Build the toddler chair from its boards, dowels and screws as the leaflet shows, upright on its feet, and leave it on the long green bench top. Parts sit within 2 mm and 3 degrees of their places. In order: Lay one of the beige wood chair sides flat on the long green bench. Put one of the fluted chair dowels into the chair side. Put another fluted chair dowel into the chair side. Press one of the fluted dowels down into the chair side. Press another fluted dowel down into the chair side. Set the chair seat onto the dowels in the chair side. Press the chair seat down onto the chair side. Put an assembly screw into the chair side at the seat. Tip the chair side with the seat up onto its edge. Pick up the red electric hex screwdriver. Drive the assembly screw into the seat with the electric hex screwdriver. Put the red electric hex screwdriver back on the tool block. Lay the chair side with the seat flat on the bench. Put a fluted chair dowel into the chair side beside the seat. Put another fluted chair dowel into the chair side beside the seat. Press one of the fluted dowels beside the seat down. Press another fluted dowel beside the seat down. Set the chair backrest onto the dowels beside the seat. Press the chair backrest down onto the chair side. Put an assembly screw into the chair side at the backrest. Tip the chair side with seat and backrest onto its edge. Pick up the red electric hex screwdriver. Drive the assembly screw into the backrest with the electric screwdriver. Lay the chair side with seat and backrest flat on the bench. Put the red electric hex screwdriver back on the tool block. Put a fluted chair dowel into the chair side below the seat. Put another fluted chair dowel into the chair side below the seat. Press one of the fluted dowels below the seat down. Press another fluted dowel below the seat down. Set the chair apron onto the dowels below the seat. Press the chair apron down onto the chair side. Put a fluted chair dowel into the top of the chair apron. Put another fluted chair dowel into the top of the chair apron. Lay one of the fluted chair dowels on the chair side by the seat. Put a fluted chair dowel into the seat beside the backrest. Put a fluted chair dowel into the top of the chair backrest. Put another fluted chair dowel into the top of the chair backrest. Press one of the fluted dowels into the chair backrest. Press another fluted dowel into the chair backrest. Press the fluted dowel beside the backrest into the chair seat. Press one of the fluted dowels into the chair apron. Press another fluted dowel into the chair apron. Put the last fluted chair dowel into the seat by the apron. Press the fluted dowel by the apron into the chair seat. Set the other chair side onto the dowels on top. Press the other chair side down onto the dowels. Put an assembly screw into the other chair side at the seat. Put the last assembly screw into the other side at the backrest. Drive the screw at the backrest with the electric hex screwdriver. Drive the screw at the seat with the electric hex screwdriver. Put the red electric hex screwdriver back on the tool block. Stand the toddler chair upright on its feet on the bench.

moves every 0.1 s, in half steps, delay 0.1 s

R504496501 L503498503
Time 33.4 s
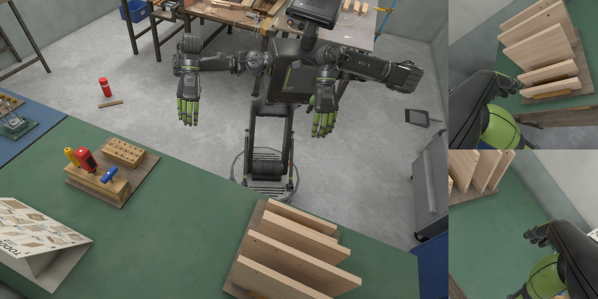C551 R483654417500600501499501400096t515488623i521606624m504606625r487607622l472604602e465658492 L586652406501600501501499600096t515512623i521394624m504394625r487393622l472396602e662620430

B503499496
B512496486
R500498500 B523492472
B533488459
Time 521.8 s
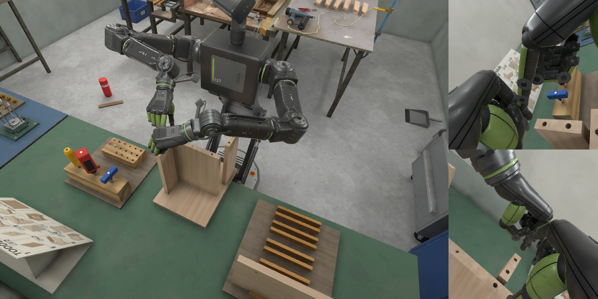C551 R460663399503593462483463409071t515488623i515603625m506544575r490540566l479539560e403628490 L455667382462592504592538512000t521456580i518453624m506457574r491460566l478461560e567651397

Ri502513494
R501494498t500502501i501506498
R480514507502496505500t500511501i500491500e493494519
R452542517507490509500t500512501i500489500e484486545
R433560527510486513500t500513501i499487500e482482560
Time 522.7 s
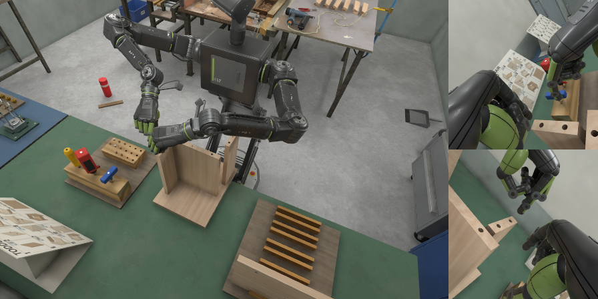C551 R443678405497595470498470405044t515504625i515582625m506544575r490540566l479539560e399624503 L454667384462592504592537512000t522456581i518453624m506457574r491460566l478461560e567651397

R431564528512484513500t500510500i500488500
R431566528512486513500t500511500i500488500
R431566528512486513500t500511500i500495500
R432564529512486513500t500510500i500495500
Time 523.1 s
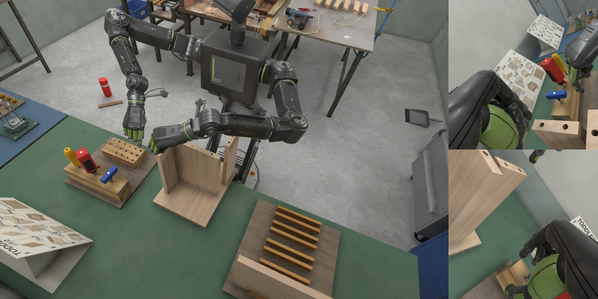C551 R427693411490597478512479403027t515514625i515567626m506544575r490540566l479539560e398624510 L454667383462592504592537512000t521456581i518453624m506457574r491460566l478461560e567651397

R432564529512484513500t500511500
R432564529512484513500i500499500
R433564527512486513500t500504499i501494499m500500499r500501499l500501499e503498482
R431562526509486514500t500505500i500499500e498512484
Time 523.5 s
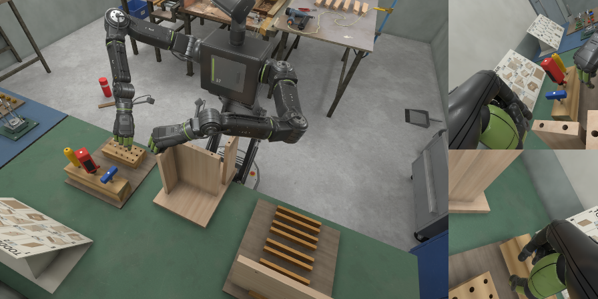C551 R411708417484597485525489404012t515527625i515563626m506544575r490540566l479539560e398623511 L454667384462592504592537512000t521456581i518453624m506457574r491460566l478461560e567651397

R431564526509486514500t500504499i500496499r500500499e490530494 L504498501
R451546521508490512500t499503500i499502500r500500501l501500500e487534499
R480518511504494506500m500500501r500500501e493520501
Re499506497
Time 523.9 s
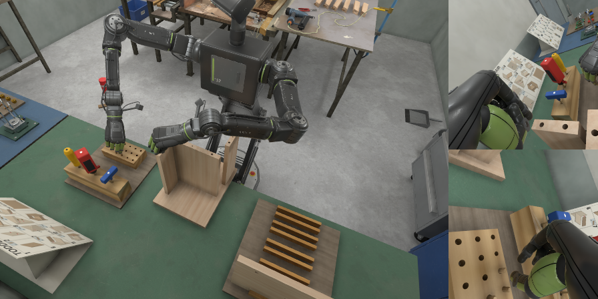C551 R397721422476597490534499406005t515531624i516560625m506544574r490540566l479540559e396628510 L454667383462592504592537512000t521456581i518453624m506457574r491460566l478461560e567651397

hold
hold
hold
hold
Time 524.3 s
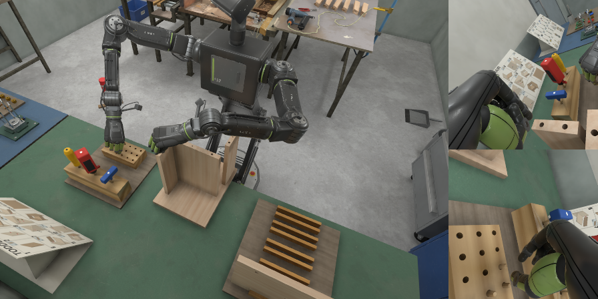C551 R397721422476596490535499406006t515531624i515562625m506544575r490541566l479540559e396628510 L454667383462592504592537512000t521456581i518453624m506457574r491460566l478461560e567651397

hold
hold
hold
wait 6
R506496500
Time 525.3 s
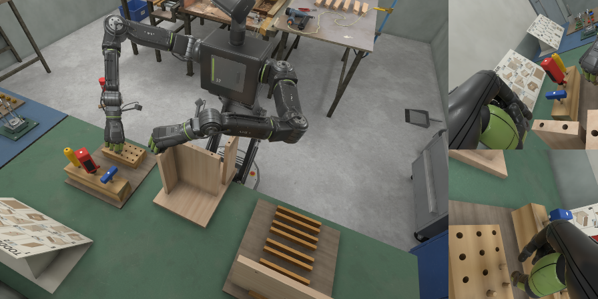C551 R396721422476596490535499406006t515531624i515562625m506544575r490541566l479540559e396628510 L454667383462592504592537512000t521456581i518453624m506457574r491460566l478461560e567651397

hold
hold
R503500503
R506514507
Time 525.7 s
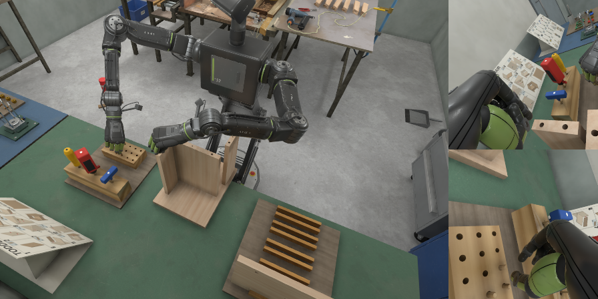C551 R397721422476596490535499406006t515531624i515562625m506544575r490541566l479540559e396628509 L454667383462592504592537512000t521456581i518453624m506457574r491460566l478461560e567651397

R508528507
R507532505
R505526504
R505514504500500500500
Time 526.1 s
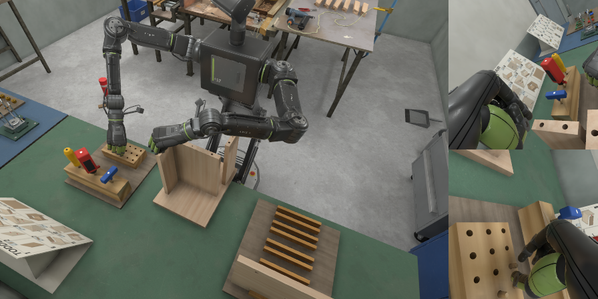C551 R397727423476597490535499406006t515531624i515562625m506544575r490541566l479540559e397628506 L454667383462592504592537512000t521456581i518453624m506457574r491460566l478461560e567651397

Re502500490
hold
R504496500
R504498500
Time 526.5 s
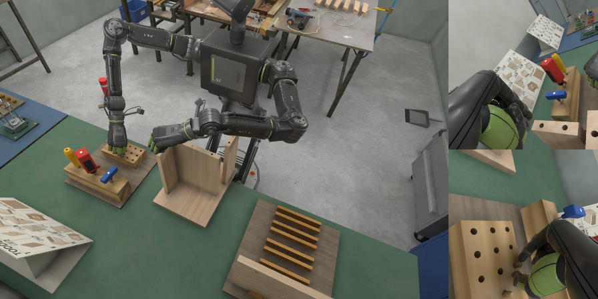C551 R397728424476597490535499406006t515531624i515562625m506544575r490541566l479540559e396629505 L454667384462592504592537512000t521456581i518453624m506457574r491460566l478461560e567651397

R504498500
R503498499
R503498499
hold
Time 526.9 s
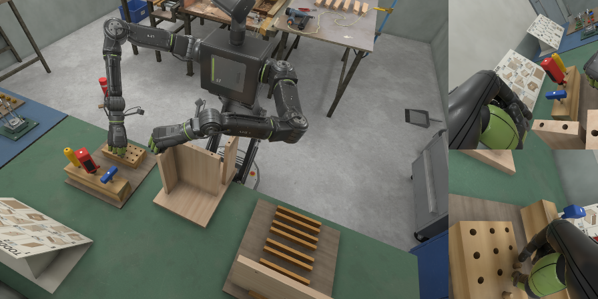C551 R397728423476597490535499406006t515531624i515562625m506544575r490541566l479540559e397629505 L454667384462592504592537512000t521456581i518453624m506457574r491460566l478461560e567651397

hold
Rt500504500i500496500
hold
Rt500504500i500496500
Rt500504500i500496500
